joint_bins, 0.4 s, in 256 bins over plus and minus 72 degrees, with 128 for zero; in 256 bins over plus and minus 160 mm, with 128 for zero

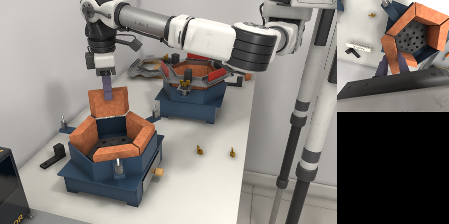R joints -82 99 82 95 80 97 137, 677 295 996, 0 0 -100, -49 87 0, 26. Torso joints 629. Base. Camera 306 975 1369, 25 -83 -50, -96 -28 0

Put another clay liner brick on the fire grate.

128 127 129 129 129 127 128 0 128 128 128 128
